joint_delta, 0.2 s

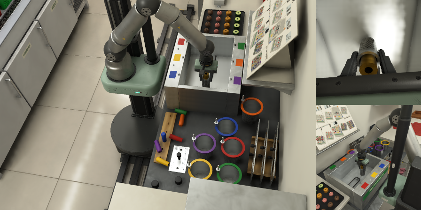R joints -82 30 12 115 -10 36 101, 23 458 113, 0 0 -100, -1 -100 0, 41. Torso joints 464. Base. Camera 1207 606 1501, -56 -21 -80, -21 97 -11

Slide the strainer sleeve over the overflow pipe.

R500501500500499499501517
